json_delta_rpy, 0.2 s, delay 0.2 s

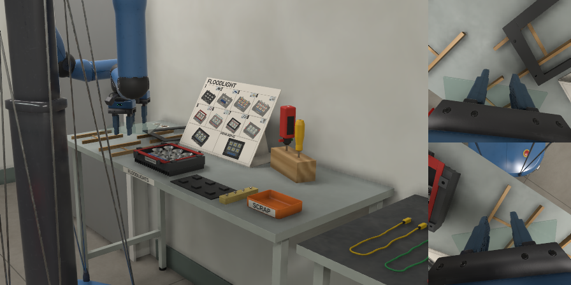R 305 -44 89, -2 -1 -100, -19 98 -1, 40. L 497 -6 93, 2 1 -100, 19 -98 0, 40. Base. Camera -1382 -1039 557, 91 34 -26, 35 -94 0

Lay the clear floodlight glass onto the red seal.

{"right": {"position": {"x": -7.7, "y": -6.5, "z": -5.3}, "rotation": {"roll": 0.0, "pitch": -0.4, "yaw": -2.8}}, "left": {"position": {"x": -6.8, "y": -17.2, "z": -4.7}, "rotation": {"roll": 0.2, "pitch": 0.0, "yaw": -2.9}}}
